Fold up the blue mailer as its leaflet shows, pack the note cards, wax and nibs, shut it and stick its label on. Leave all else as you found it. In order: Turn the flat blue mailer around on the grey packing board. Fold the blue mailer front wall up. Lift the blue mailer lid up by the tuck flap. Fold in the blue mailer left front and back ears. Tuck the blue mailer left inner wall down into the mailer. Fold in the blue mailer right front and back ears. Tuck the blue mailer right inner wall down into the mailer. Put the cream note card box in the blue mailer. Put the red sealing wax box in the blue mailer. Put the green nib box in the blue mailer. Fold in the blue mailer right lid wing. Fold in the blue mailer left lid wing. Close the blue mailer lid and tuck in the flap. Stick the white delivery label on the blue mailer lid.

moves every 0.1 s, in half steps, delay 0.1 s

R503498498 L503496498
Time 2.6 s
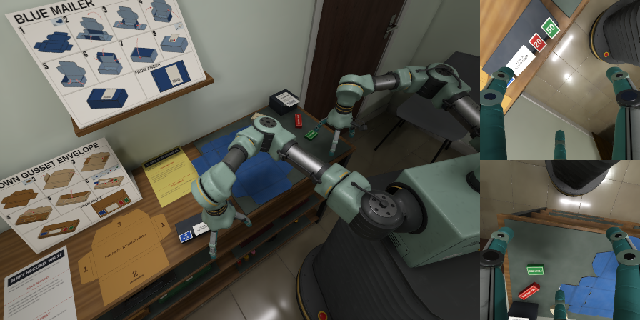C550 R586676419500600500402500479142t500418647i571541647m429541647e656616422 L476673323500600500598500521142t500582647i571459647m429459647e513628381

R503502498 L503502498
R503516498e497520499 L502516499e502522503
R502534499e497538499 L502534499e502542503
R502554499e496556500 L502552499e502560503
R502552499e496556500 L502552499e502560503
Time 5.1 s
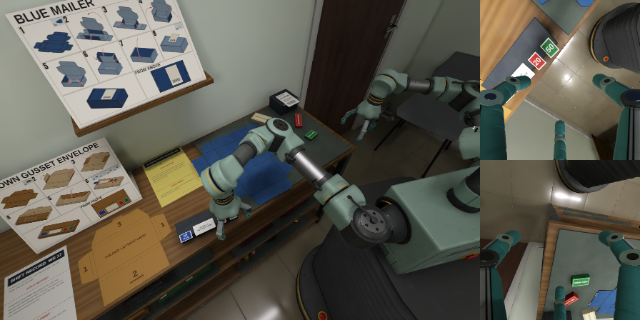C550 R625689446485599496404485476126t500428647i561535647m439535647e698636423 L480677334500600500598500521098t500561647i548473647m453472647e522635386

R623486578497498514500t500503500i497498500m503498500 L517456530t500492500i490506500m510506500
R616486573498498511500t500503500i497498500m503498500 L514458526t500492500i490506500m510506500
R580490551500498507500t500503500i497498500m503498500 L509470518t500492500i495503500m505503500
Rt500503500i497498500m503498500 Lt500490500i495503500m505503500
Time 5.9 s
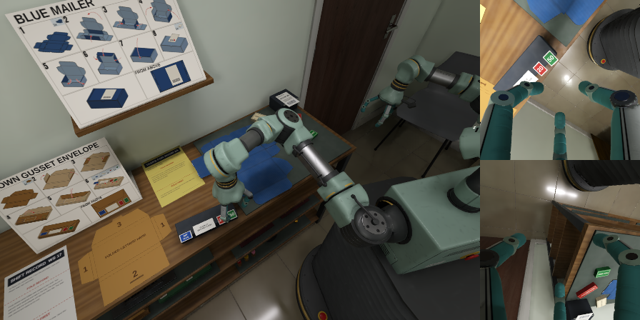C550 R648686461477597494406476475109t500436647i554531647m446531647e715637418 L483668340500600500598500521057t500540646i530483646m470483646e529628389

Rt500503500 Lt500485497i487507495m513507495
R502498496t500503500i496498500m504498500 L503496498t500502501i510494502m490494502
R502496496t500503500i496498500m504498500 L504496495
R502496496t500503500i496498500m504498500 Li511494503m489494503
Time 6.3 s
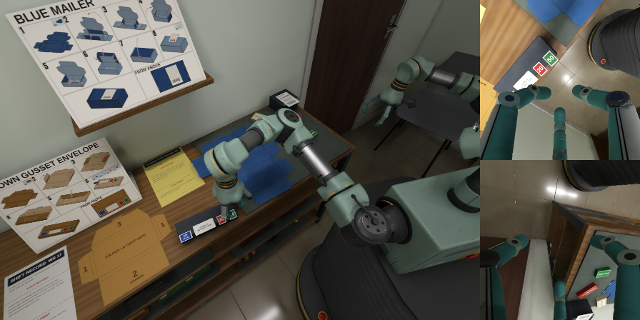C550 R649686461477597494406476475101t500440647i550529647m450529647e715637418 L483668340500600500598500521042t500532645i524486645m476486645e529628389

Rt500504500i496498500m504498500
Rt500504500i496498500m504498500
Rt500503500i496498500m504498500
Rt500503500i496498500m504498500
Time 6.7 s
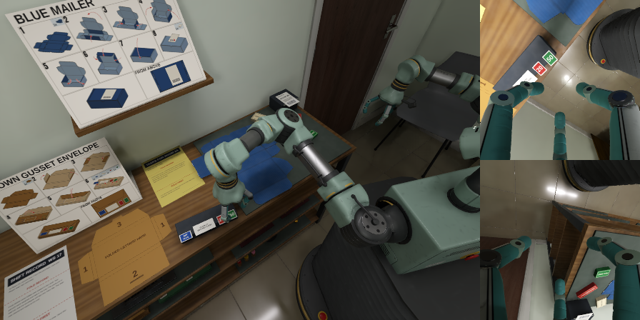C550 R649686461477597494406476475091t500445647i545526647m455526647e715637418 L483668340500600500598500521056t500536646i531482646m469482646e529628389

Rt500503500i496498500m504498500
Rt500504500i496498500m504498500 B500505503
Rt500504500i496497500m504497500 B501514508
Rt500504500i496497500m504497500 B503525514
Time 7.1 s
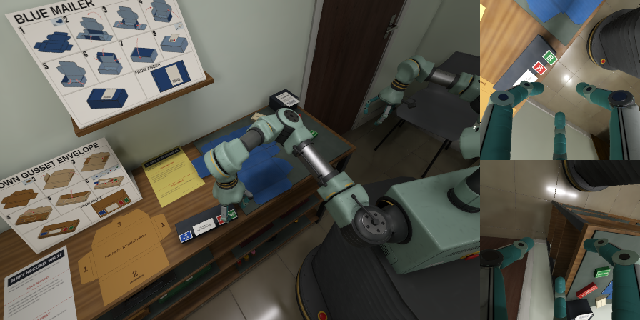C550 R648686461476597494406476475081t500449647i541524647m459524647e715637418 L483668339500600500598500521056t500536646i531482646m469482646e528628388

Rt500505500i496497500m504497500 B504536520
Rt500505500i495498500m505498500 B504547526
Rt500505500i495498500m505498500 L492502498 B504556531
Rt500505500i495497500m505497500 B504563534
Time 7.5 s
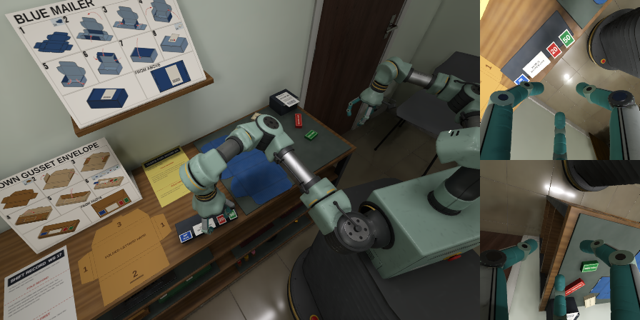C550 R623686460477597492408476469069t500454647i536521647m464521647e696637421 L466668329500600499596500527056t500536646i531482646m469482646e511628381

Rt500505500i495497500m505497500 B505568537
Rt500505500i495497500m505497500 B505571539
Rt500506500i495497500m505497500 B505572541
Rt500506500i495497500m505497500 B504572541
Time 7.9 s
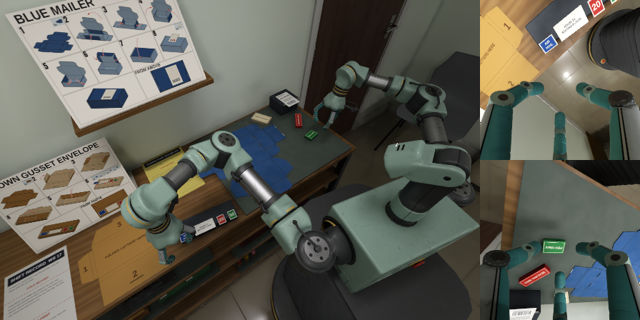C550 R582686454478597490412476460056t500461647i530517647m470517647e659637423 L439668308500600500593500537056t500536646i531482646m469482646e479628365

Rt500506500i495497500m505497500 B505569539
Rt500506500i495497500m505497500 B505565536
Rt500506500i495497500m505497500 B504559533
Rt500506500i495497500m505497500 B503551529
